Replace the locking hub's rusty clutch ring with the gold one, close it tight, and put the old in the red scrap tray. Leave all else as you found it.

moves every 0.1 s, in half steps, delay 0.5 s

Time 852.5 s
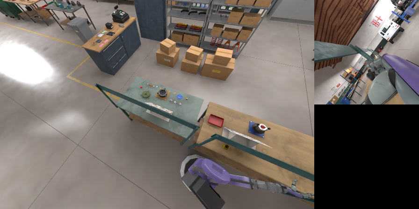C561 R795818202582483555553488416093t515490622i521603619m504605623r487605619l472601598e720848200

hold
B496501500
B486503500
R496498498 B473505500
B460507500
B450509500
B444510500
B440511501
B439511501
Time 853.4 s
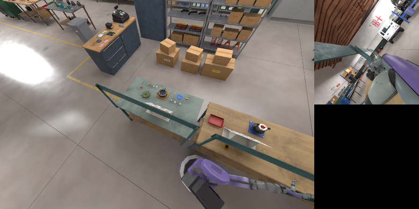C561 R792818200582483555553488416093t515490622i521603619m504605623r487605619l472601598e718848199

B443511500
B450509500
B460507500
B473505500
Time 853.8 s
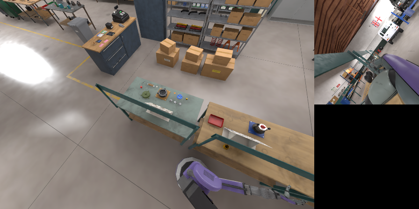C561 R773818188582483554553488416093t515490622i521603619m504605623r487605619l472601598e700848188

B486503500
hold
hold
hold
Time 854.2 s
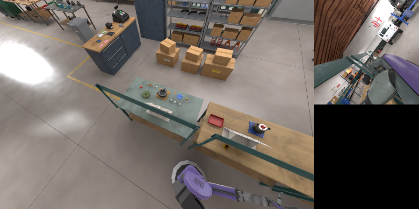C561 R752817176582483555553488416093t515490622i521603619m504605623r487605619l472601598e679848176

hold
hold
Rr500497501
Ri501500500m501500500r500478503l501490505
